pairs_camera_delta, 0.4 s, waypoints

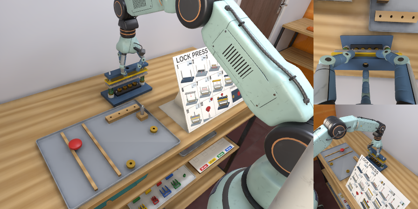R -121 -153 915, -6 76 65, -98 8 -19, 60, tips 0 -38 146, 32 18 146, -34 20 147. Base. Camera 612, 9 -76 -64

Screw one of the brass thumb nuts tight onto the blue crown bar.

position x=+5 y=-16 z=-20 grip=-14 thumb thumb_x=+0 thumb_y=+10 thumb_z=+0 index index_x=-8 index_y=-3 index_z=+0 middle middle_x=+6 middle_y=-3 middle_z=-1 | base forward=+0 left=+0 turn_left=+0.0
